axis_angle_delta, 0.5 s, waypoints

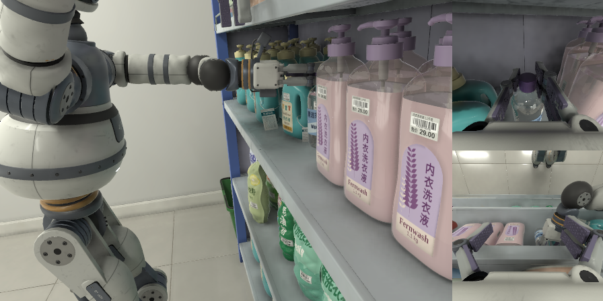R 359 -191 1129, 0 0 -100, 0 100 0, 120. L 542 -119 1019, 97 -23 -7, -23 -97 0, 28. Camera 260 -804 1111, 8 94 -32, 99 -12 -10

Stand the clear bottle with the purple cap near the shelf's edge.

right position: 0.0 0.0 0.0; rotation: -0.91 -0.38 0.16 0.1
left position: -7.6 -1.2 -0.7; rotation: -0.01 -0.04 -1.00 8.8; gripper: 2.0
